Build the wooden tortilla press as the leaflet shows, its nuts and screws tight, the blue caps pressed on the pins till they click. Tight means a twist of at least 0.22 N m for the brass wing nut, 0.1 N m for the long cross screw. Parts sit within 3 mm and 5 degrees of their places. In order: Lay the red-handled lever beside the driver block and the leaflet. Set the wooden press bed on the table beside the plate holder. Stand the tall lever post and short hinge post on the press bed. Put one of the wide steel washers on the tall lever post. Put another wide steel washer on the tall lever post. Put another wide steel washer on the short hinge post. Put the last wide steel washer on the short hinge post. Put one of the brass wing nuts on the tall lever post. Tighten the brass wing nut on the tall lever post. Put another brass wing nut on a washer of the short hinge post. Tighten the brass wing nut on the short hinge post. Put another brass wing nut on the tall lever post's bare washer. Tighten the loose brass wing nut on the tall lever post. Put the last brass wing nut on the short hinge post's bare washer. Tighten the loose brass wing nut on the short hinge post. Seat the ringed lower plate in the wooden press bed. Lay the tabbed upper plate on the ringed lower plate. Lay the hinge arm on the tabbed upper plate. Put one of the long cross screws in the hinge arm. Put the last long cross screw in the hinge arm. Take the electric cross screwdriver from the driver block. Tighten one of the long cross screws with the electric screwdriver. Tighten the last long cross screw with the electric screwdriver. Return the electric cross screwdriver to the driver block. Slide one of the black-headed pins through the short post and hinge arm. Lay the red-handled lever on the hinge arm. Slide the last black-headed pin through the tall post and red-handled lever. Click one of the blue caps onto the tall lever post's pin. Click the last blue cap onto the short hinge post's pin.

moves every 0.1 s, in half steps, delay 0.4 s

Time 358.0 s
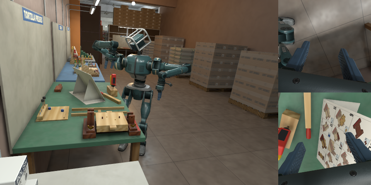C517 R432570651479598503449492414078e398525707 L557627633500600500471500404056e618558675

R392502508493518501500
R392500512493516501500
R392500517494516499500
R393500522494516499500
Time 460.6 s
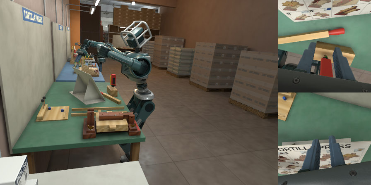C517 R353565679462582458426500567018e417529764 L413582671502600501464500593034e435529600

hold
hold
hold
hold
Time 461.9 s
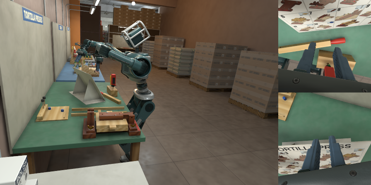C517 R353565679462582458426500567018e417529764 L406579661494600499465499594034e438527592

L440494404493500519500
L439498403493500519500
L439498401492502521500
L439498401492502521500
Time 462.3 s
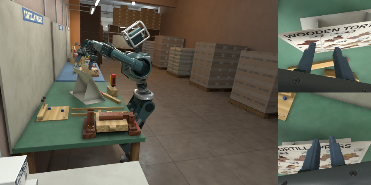C517 R353565679462582458426500567018e417529764 L394574640480598494466499594034e443525579

L441498402494500519500
L440498404494500519500
L440502404493500519500
L445518411492500521500
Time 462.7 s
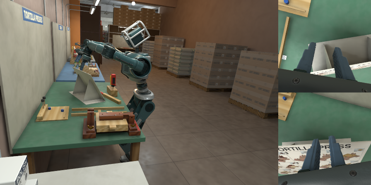C517 R353565679462582458426500567018e417529764 L381573619467594489467499594034e448527569

L450538421494500519500e514528473
L454558428494502519500e514534473
L458572436493502519500e509540478
L461582439492500521500
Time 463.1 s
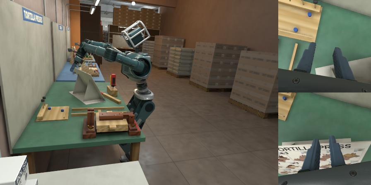C517 R353565679462582458426500567018e417529764 L368573598455588485467499595034e453531561

L461586439494500521500
L461584441494500519500
L460582445495500517500
L456576452496500515500
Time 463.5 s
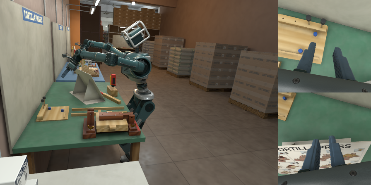C517 R353565679462582458426500567018e417529764 L358584582443580481468500595034e455538555

L453570459497500512500
L459552476498500508500
L470532487
L482514497
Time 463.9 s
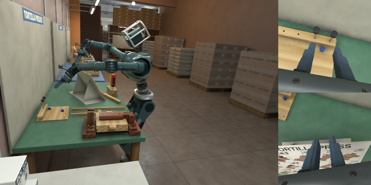C517 R353565679462582458426500567018e417529764 L350602569433570478469500595034e455550553

hold
hold
hold
hold
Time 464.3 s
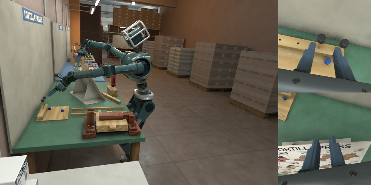C517 R353566679462583458426500567018e417529764 L342614562429566476469500595034e451558557

hold
L502500501
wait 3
L493506496
L486514492
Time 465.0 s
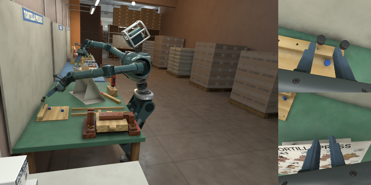C517 R353565679462582458426500567018e417529764 L341614562429566476469500595034e451558558

L477524487
L470530483
L468532482
L471526485
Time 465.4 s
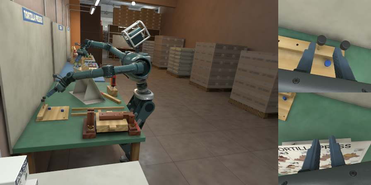C517 R353565679462582458426500567018e417529764 L340615562429566476469500595034e450559558

L480518490
L487512494
hold
hold
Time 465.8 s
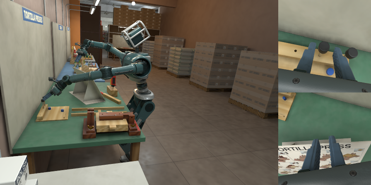C517 R353566679462582458426500567018e417529764 L334622558429566477469500595034e446563564

L500500500
L498500499500498500484
hold
L500500500500500500500
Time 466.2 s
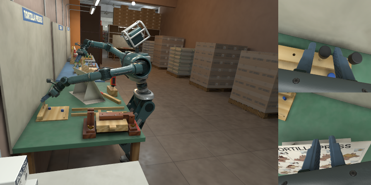C517 R353565679462582458426500567018e417529764 L332624557429566477469500595034e443566569

hold
hold
L500492500
L500482500500500500495
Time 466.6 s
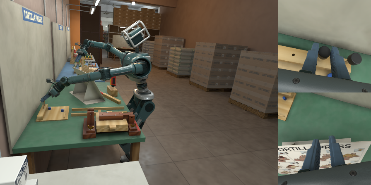C517 R353565679462582458426500567018e417529764 L331624557429566476468500595022e443566569

L500462500
L500450500
L500450500e505466489
L502460501
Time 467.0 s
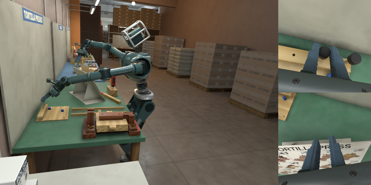C517 R353566679462582458426500567018e417529764 L331623557429566476468500595021e443566569

L500476500
hold
hold
L500500500
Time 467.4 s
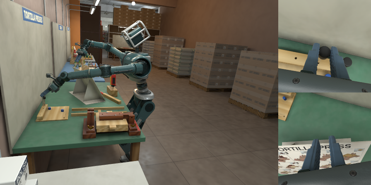C517 R353566679462582458426500567018e417529764 L331613557429566476468500595021e444561567

B499500500
B492501500
B481504501
B467507501
B455509501
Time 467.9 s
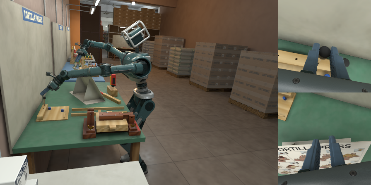C517 R353565679462582458426500567018e417529764 L331611557429566476468500595021e444559566

B446510501
B440512501
B439512501
B441512502
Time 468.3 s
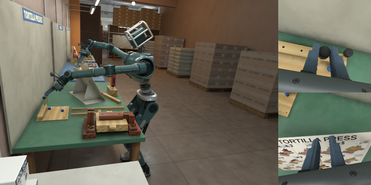C517 R363566679463583458425500567018e424529764 L341612558429566476468500595021e452559567

B447510502
B454509501
B464507501
B477505501
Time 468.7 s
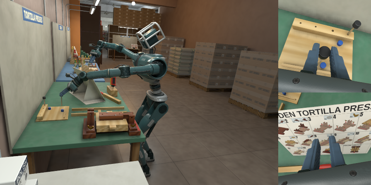C517 R389565681462582458425500566018e449529766 L368611560429566476468500595021e477559569

B491502500
hold
hold
hold
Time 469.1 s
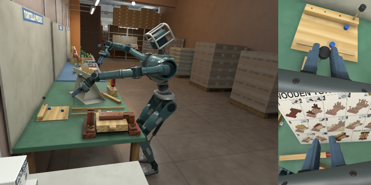C517 R408565682462582458425500566018e469529768 L388611561429566476467500595021e498559570

hold
hold
hold
L515500498493504494500
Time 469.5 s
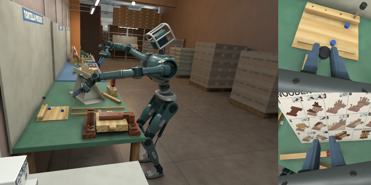C517 R408566683463583458425500566018e471529768 L388611561429566476467500595021e500559570

L536500498485508487500
L562502496474514475500
L583504496464520466500
L600504492458524460500
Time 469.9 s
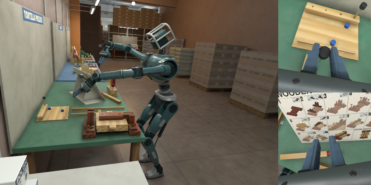C517 R408566683463582458425500566018e471529768 L388611561429566476468500595021e500559571

L609504491455528455500
L613504492457530449500
L613502492461530449500e532454478
L613502492464530447500
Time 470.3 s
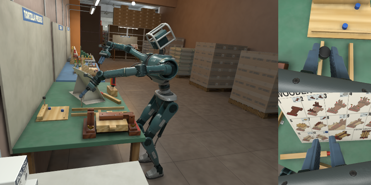C517 R409566682463582458425500566018e472529768 L403611560439573468482526595021e506553563

L616502491465532444500
L613502492469532443500
L615502493474532440500
L613502492478532441500e528492483
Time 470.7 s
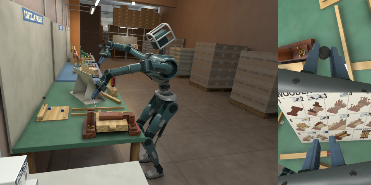C517 R409565682463582458425500566018e472529768 L427612558458579456517554582021e514544556

L613500492480532440500e528496483
L614500495483532437500
L612498494485532437500
L606504494491530439500
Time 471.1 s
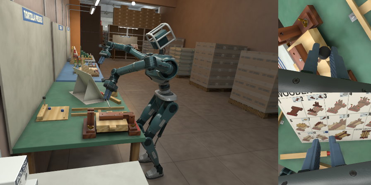C517 R409565683463582458425500566018e472529768 L451612557480582446557554561021e521538552

L597512496494526444490
L575528495494518457500
L551542498497512470500
L523542499498506485500e493532496
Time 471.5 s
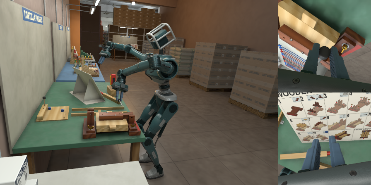C517 R409566683463582458425500566018e472529768 L475611555502579439588527538021e528536549

L508536500e498532493
L502522501
hold
hold
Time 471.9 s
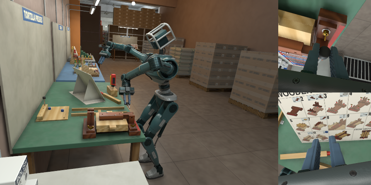C517 R409566683463582458425500566018e472529768 L489618555517575436596501526020e529538548

hold
hold
hold
L498500499
hold
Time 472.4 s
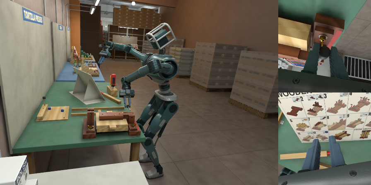C517 R409565682463582458425500566018e472529768 L489622555517575435597501526020e528542547

L498500499
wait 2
L500508494501500498500
L500516487
L500518485
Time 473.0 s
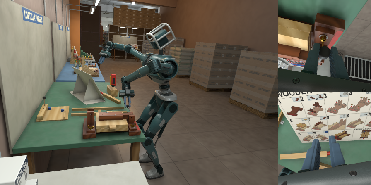C517 R409565682463582458425500566018e472529768 L489622555517575436597501526020e528542547

L500514487502502501500e511514493
L500508492
hold
hold
hold
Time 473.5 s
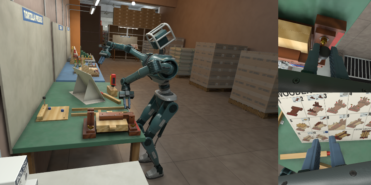C517 R409566682463582458425500566018e472529768 L489624553518575436597500526020e528543547

L500500500500498500500
hold
L502500499
L502500494
L503500490
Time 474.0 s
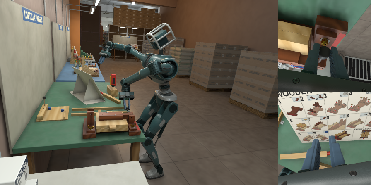C517 R409565683463582458425500566018e472529768 L489625552517575436597500525020e530545546

L503500489
L503500489
L503500489
L503500489e510508495
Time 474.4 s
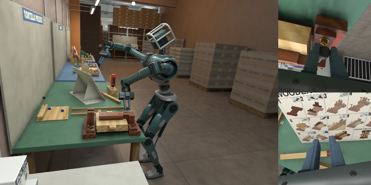C517 R409565683463582458425500566018e472529768 L489625551517575436597499526020e530545546

L503500489e512510493
L503500489e512508493
L503500489e512508493
L503500489
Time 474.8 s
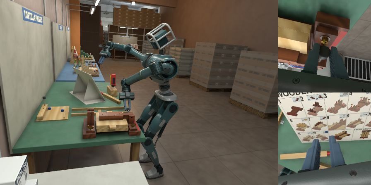C517 R409565682463582458425500566018e472530768 L490625549517575437597499526020e532545545

L503500489498498499500
hold
L503500497
hold
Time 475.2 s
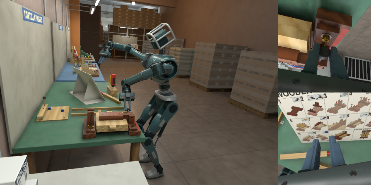C517 R409565683463582458425500566018e472529768 L490625546517575437597499525020e534547544

hold
L503500490
L505500483
L507500477
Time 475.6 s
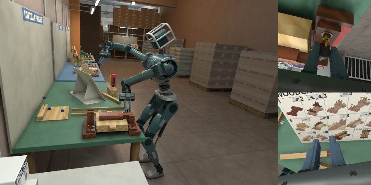C517 R409566683463583458425500566018e471529768 L491625545517575436597500526020e535547543

L506500479
L504500487
hold
hold
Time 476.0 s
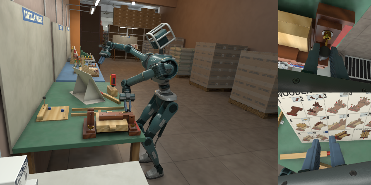C517 R409566683463582458425500566018e471529768 L491626543517575436597499526020e537547543

hold
L502500501
hold
L502500499
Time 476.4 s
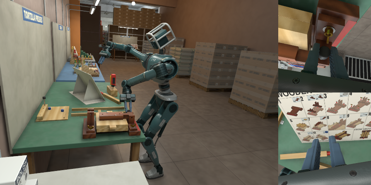C517 R409566682463582458425500566018e471529768 L492626540517575436597500526020e539547542

L502500494
L503500490
L504500487e512510495
L506500487e516514494
L506500487
L503500489
L503498489
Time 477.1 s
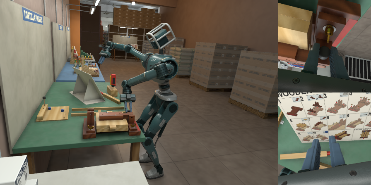C517 R409565683463582458425500566018e471529768 L492626539517575436597499526020e539547542

L503500489
L503500489
L505500489
L505500489
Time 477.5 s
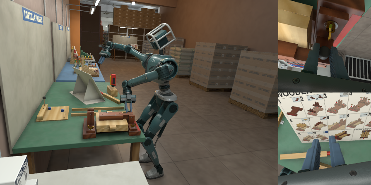C517 R409565683463582458425500566018e472530768 L493626536518575436597499526020e542549541

L505500489
L503500489
L503500489
L503500489
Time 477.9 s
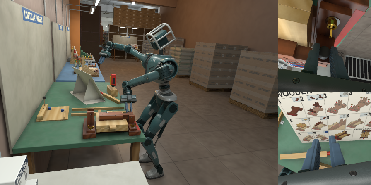C517 R409566683463582458425500566018e472530768 L494626534517575436597500526020e544549540

L500500500
hold
hold
L500500500500500500500
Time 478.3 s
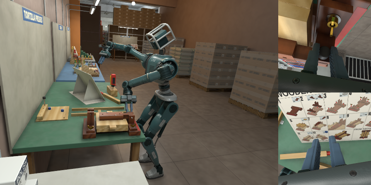C517 R409566683463582457425500566018e472530768 L494626533517575437597499526020e545549540

hold
hold
L501500498500500500510
L501500498500500500509
L500500500
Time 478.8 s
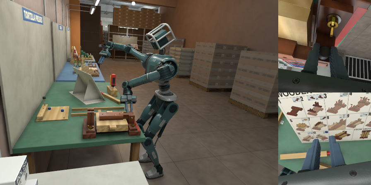C517 R409565682463582458425500566018e472530768 L494626533518575436597499526020e545549540

hold
L498496508
L495490524
L491484537
L488484540
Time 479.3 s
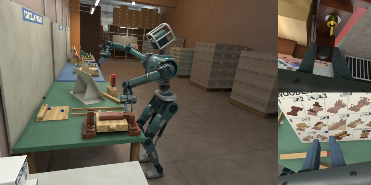C517 R409565683463582458425500566018e472530768 L494626533518575436597499526029e545549540

L488488540501498502525
L487496538505498504500
L481500551510496507500
L469500574516494511500
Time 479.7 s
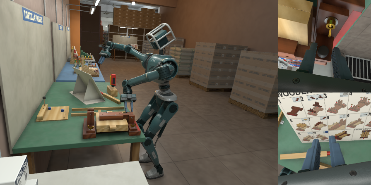C517 R409565682463582458425500566018e472530768 L493624537517575436597499526029e543549541

L462500593519492514500
L458502604522490517500e452496521
L458502606522490517500
L456500606523490515500
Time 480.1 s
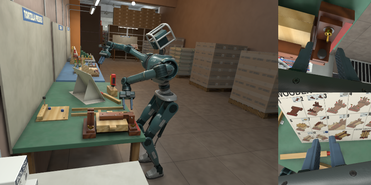C517 R409565682463582458425500566018e472530768 L490622546516578439596502528048e538548542

L455500608525490516500
L455500608525490516500
L455500610525488514500
L457500608523488513500e451502538
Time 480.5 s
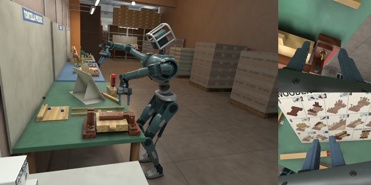C517 R409565682463582458425500566018e472529768 L481622568510587452593508535054e528548547

L458498606523490513500
L455498608525490514500
L455498608526488512500
L457498608526488512500
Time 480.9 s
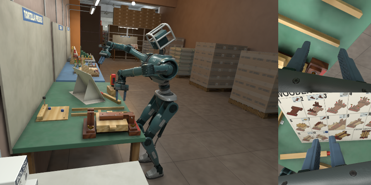C517 R409565683463583458425500566018e472529768 L471622591503595469589511544054e517550554

L455498610526488512500
L455496610526490510500
L456498606526490510500
L456498606526488510500
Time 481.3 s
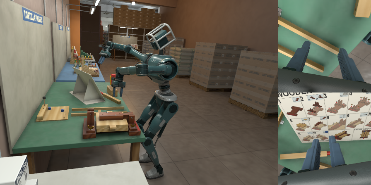C517 R409565682463583458425500566018e472530768 L462622614496599486584511553054e507552562

L459506596524490509500
L465520583519492508500
L473530557513494504500
L482532532
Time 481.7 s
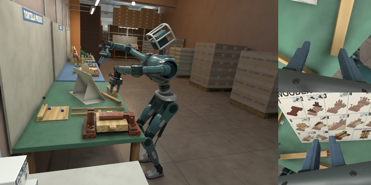C517 R409565683463583458425500566018e472530768 L452622638489599504578506562054e499556573

L490524512503500503500
hold
hold
hold
